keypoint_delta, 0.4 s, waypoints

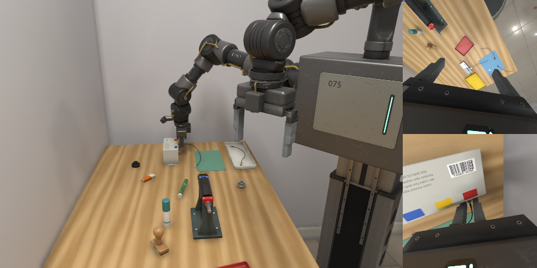R -98 581 1392, -3 94 33, -8 -33 94, 15. L 127 248 599, 0 100 0, 71 0 -71, 110. Base. Camera 635, 0 36 93, 100 0 0

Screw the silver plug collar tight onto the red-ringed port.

R499506489498491529499492512 L500500500 B499500500
